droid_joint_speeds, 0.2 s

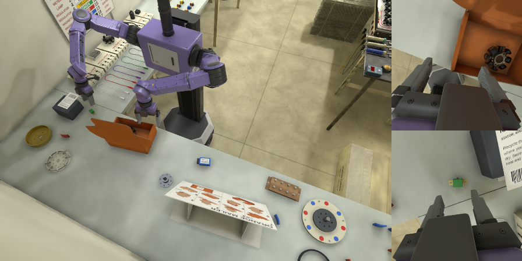R joints 140 60 34 111 -59 -77 69, 509 -322 93, 20 -2 -98, -12 -99 0, 56. L joints 127 35 61 109 -50 -88 110, 495 123 147, 21 5 -98, 30 -95 1, 94. Torso joints 712. Base. Camera 930 672 1105, -45 -27 -85, -47 88 -3

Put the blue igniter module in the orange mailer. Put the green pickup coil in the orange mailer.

[-0.02, 0.01, -0.01, -0.01, -0.03, 0.03, -0.02, 0.41, 0.16, 0.85, -0.23, 0.25, -0.16, -0.21, -0.37, 0.00, -0.001, 0.000, 0.000, 0.00]
